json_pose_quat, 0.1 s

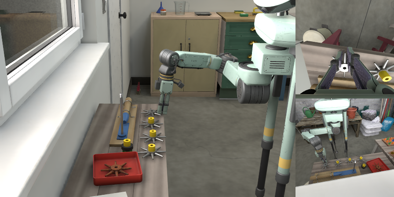R 602 -130 21, 12 3 -99, -23 97 0, 13. Base. Camera 521 1411 644, 9 -93 -35, -100 -9 0
{"arm": {"position": [0.602, -0.130, 0.021], "rotation": [0.061, -0.118, 0.991, 0.007], "gripper": 0.013}, "base": [0.000, 0.000, 0.000]}

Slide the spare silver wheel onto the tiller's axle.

{"arm": {"gripper": 0.000}}
